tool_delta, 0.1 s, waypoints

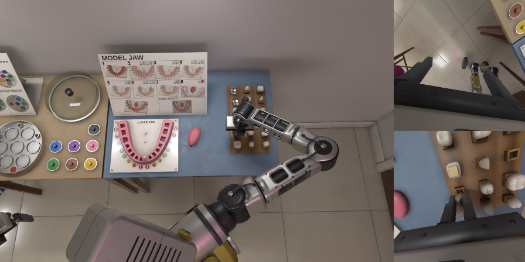R 156 1146 385, 0 100 0, 100 0 0, 15. L -591 948 -10, 0 100 0, 79 0 61, 110. Base. Camera 1207, -1 95 32, 100 1 0

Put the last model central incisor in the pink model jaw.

R482430453500500534485 L500500500 B501500500
